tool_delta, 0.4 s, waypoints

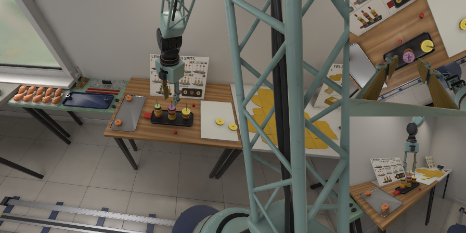R -23 594 611, 0 100 1, 74 1 -67, 65. Camera 786, 0 78 63, 100 0 0

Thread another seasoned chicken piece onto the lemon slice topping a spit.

R439447470500499502500
